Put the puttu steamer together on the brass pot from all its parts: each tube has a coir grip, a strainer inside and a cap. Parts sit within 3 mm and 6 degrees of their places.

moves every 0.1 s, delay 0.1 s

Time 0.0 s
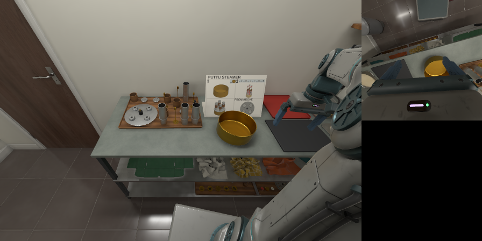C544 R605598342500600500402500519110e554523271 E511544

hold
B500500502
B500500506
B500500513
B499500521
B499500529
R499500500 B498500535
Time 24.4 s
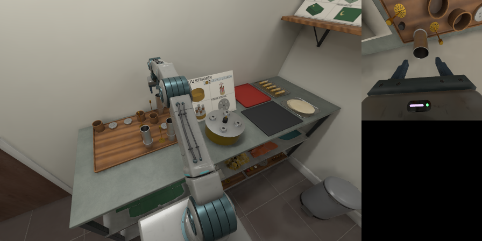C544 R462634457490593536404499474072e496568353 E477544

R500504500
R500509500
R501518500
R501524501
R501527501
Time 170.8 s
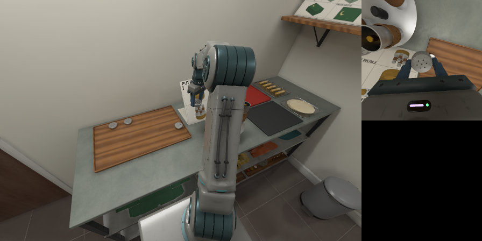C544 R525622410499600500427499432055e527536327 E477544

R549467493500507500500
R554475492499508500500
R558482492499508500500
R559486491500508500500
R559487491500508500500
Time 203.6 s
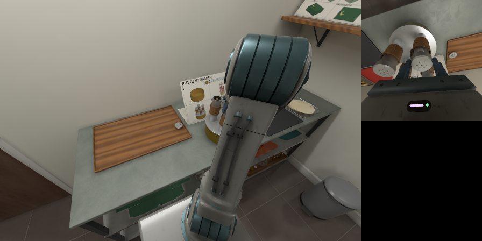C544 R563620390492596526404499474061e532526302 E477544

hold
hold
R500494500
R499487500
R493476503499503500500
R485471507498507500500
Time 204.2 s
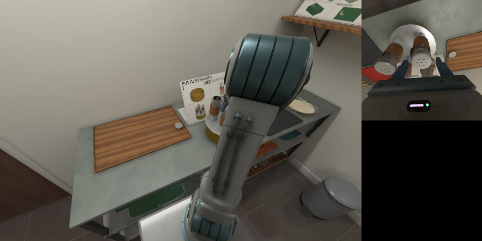C544 R562615390493596525403499475073e531525301 E477544

R473477513497512501500
R464491516496517501500
R459505518495519501500
R458513519495519501503
R460523518495518502500
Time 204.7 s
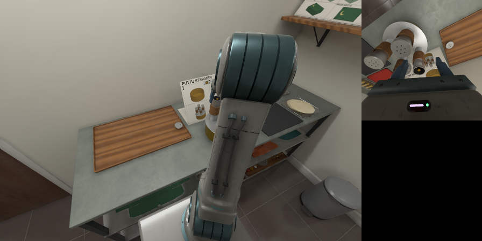C544 R547611397497598521400497499073e527525302 E477544

R461532517495518502500
R462539517496518501500
R463541516496517501500
R463541516496517501500e489516533
R464541516496517502503e487518534
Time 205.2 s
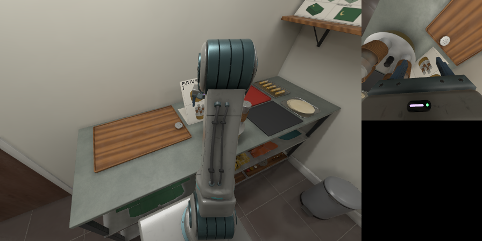C544 R527628405500599513404496529076e522530317 E477544

R464541516496517501500e483521534
R463541516496517501500
R463541516496517501500
R464541516497516501500
R466541515497515501500
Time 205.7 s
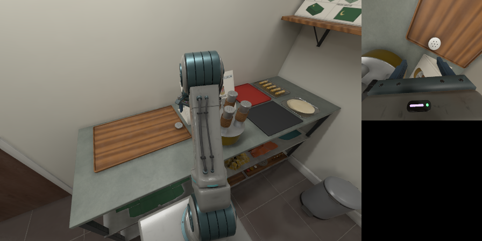C544 R507651414501600504419498559079e511544337 E477544

R469541513497513501500
R478538509498510501500
R487533505499506501500
R495523502
R499515501
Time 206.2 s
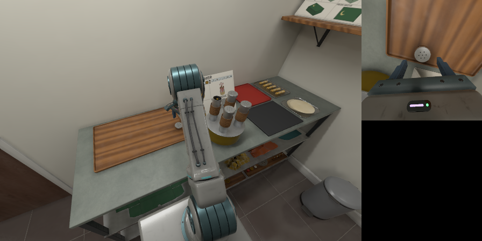C544 R497667418500600500429500570079e504555346 E477544

R500507500
hold
hold
hold
R499505500
R499510500
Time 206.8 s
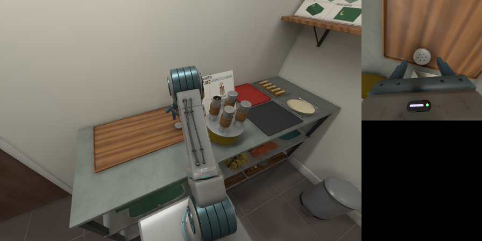C544 R497670418500600501429500570079e504557348 E477544

R499519499
R499522499
R500520499
R500514500
hold
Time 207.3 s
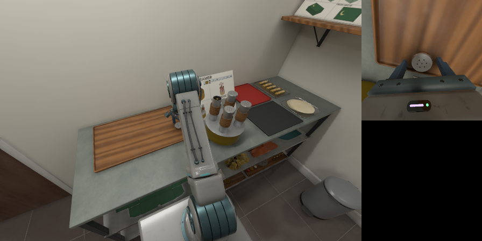C544 R497679418500600500429500570079e503561351 E477544

R500502500
hold
R500500500500500500460
R500500500500500500460
R500500500500500500460
R500500500500500500460
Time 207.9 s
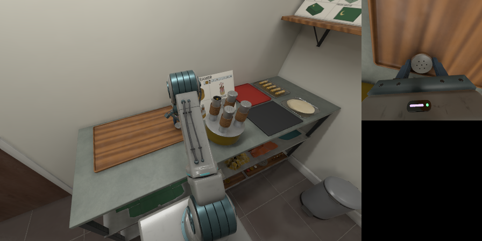C544 R497680418500600501429500570056e503562352 E477544

R500500500500500500490
R500500500500500500490
R500497500500500500490
R501491500
R503479500
R506466500500498500500
R512456499500496500500
R520451498500493500500
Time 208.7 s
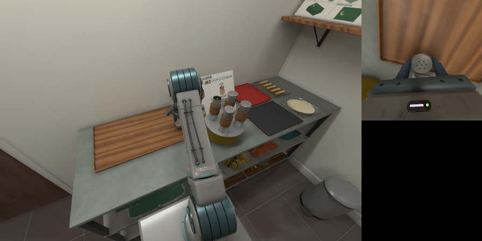C544 R498673418500600501428499569056e504558349 E477544

R526450498500491500500
R529449498500489500500
R530450498499489500500
R530450498499489500500
R530451498499489500500
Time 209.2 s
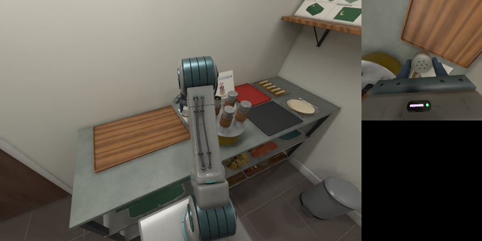C544 R510648417500600501418499557056e513546339 E477544

R530451498500488500500
R531451498500489500500
R531451498500489500500
R533453498500488499500
R536455498499487499500
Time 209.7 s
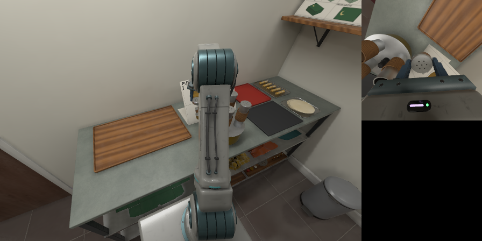C544 R527621416499600501408499538056e522538330 E477544

R540460497499486500500
R543466497500484500500
R542478497500485500500
R536493498500487500500
R525505499499491500500
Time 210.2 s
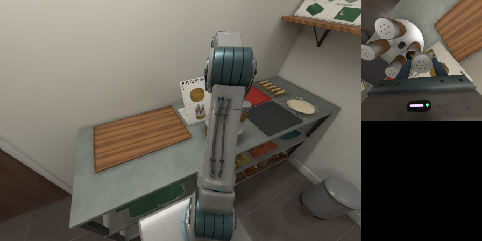C544 R547604415499600501401499514056e530537328 E477544

R512510499
R502508499
R499504500
hold
hold
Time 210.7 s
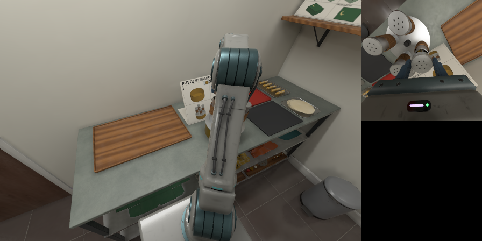C544 R552608414499600500400499508056e532538329 E477544

hold
hold
R500504499
R500510499
R500517499
R500520500
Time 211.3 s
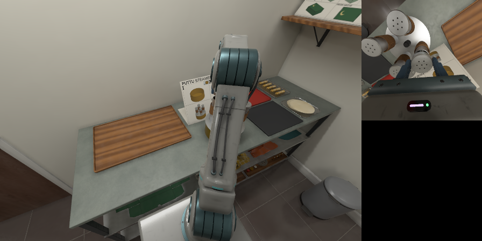C544 R552610414499600500400499508056e532538329 E477544

R500518500
R500514500
R500511500
R499508500
R500504500
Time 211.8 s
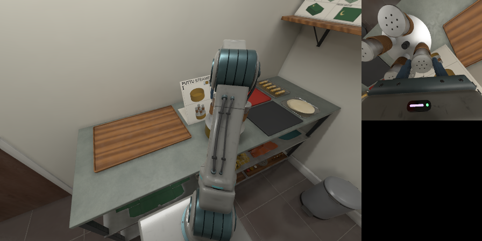C544 R552618414499600500400499508056e532539330 E477544

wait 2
R500500500
hold
R500501500
R500503500
R500504500
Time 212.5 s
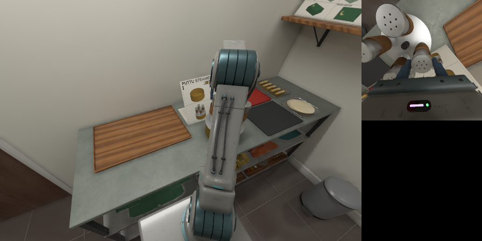C544 R552619414499600500400499508056e532539330 E477544

R500504500
R500503500500499500517
hold
hold
hold
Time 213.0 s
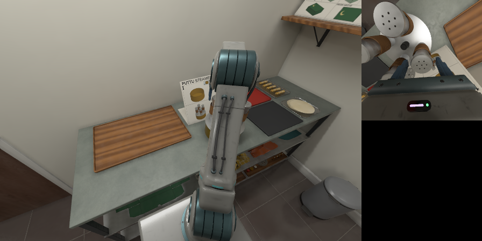C544 R552620414499600500400499507073e532540331 E477544

R500497500
R500492500
R500483500
R500473499
R499463497
R498456493
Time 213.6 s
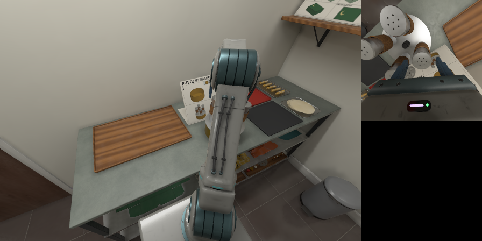C544 R552614414499600500400499507073e532539329 E477544

R496459484500501500513
R494471472
R493484466500500500506
R493493468
R495498476
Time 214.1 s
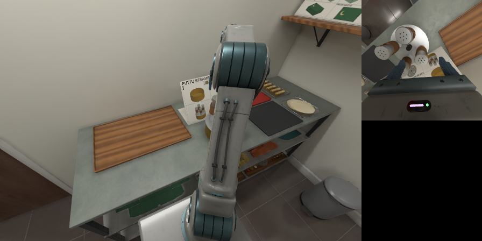C544 R549597403500600501400500508090e529530315 E477544

R497500485
R498500492
R499500496
hold
hold
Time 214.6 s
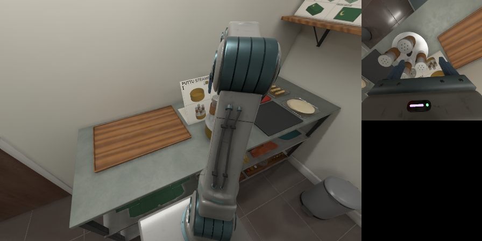C544 R548597397500600500400500508090e528528311 E477544

hold
hold
hold
hold
hold
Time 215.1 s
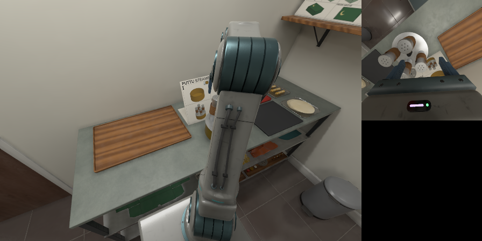C544 R548597397500600500400500508090e528528311 E477544

hold
hold
hold
hold
hold
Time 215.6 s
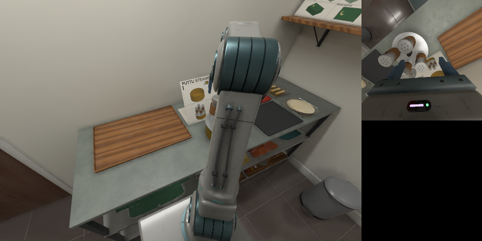C544 R548597397500600500400500508090e528528311 E477544

done
